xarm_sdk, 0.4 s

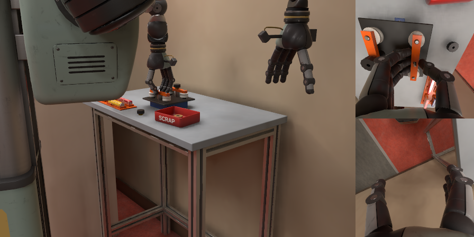R 563 61 183, 0 0 -100, 0 100 0, 126, tips 0 -75 145, 23 74 147, 0 74 147, -23 74 147. L 342 589 73, 1 -1 -100, -93 -36 0, 14, tips 0 16 144, 23 -15 147, 0 -15 146, -23 -15 146. Base. Camera 24 -720 353, 27 92 -28, 96 -29 -1
right.set_servo_cartesian([562.8, 61.1, 183.2, -179.9, -0.1, 180.0])
right.set_gripper_position(850)
right.move_thumb(0.0, -75.3, 145.1)
right.move_index(23.0, 73.6, 146.7)
right.move_middle(0.0, 73.6, 146.7)
right.move_ring(-23.0, 73.6, 146.7)
left.set_servo_cartesian([341.9, 588.9, 73.1, -179.9, -0.5, -68.7])
left.set_gripper_position(93)
left.move_thumb(0.0, 16.3, 143.9)
left.move_index(23.0, -15.3, 146.6)
left.move_middle(0.0, -15.3, 146.4)
left.move_ring(-23.0, -15.2, 146.3)
base.move(0.0, 0.0, 0.0)

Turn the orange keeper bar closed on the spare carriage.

right.set_servo_cartesian([562.8, 61.0, 183.3, -179.8, -0.1, 180.0])
left.set_servo_cartesian([337.0, 586.0, 101.1, -180.0, -0.6, -67.8])
left.set_gripper_position(233)
left.move_thumb(0.0, 28.8, 144.6)
left.move_index(23.0, -26.4, 146.6)
left.move_middle(0.0, -26.4, 146.4)
left.move_ring(-23.0, -26.3, 146.3)
base.move(0.0, 0.1, 0.0)
